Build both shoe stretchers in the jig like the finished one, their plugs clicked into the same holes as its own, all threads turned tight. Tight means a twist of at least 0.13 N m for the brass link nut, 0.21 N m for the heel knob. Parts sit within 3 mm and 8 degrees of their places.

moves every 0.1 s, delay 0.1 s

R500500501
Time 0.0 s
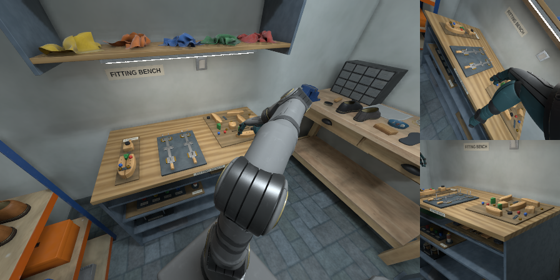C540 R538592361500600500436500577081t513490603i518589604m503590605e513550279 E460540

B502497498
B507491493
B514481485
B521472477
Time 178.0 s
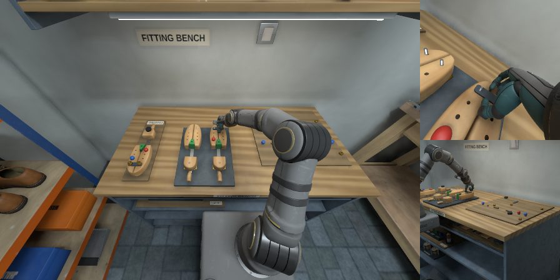C549 R510642393470595501498499600016t514519591i514558592m505537556e547561300 E500549

Ri500501500m500500504
Rm500500503
Rm500500502
R500498500
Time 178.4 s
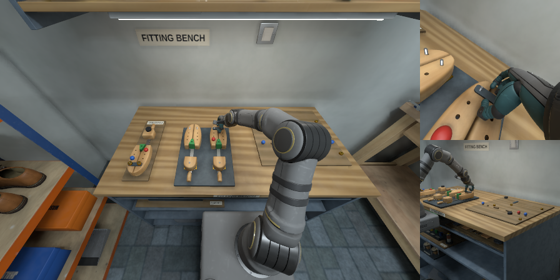C549 R510642393470595501498499600018t514518591i514560592m505537561e547561300 E500549

R500495500
R502491500
R505487501500501500500
R513485502500503499500
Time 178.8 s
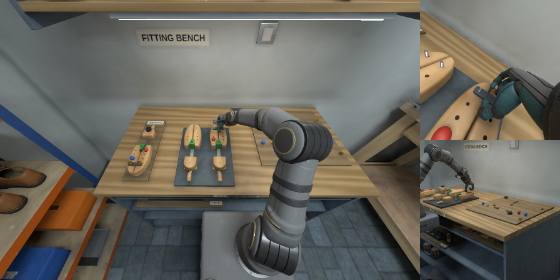C549 R510640393470595501498499600018t514518591i514560592m505537562e547560300 E500549

R527487503499506498500
R544490505499509496500
R559493507499512495500
R570494508499514494500
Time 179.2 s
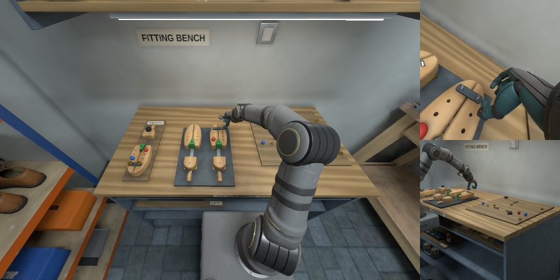C549 R521636394473596502506499600018t514518591i514560592m505537562e548558297 E500549

R574496508499514494500
R575498508499515493500
R574500508498515493500
R574502508498515493500
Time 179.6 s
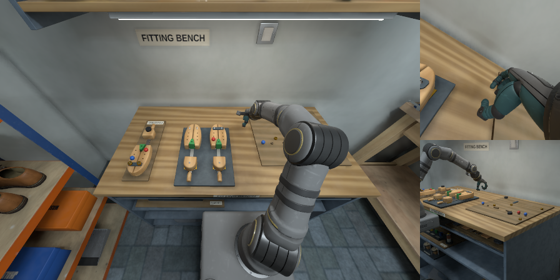C549 R548635397481598505524499597018t514518591i514560592m505537562e551558296 E500549

R575503509498515494500
R575505509497515494500
R574506509497515494500
R573508509497515494500
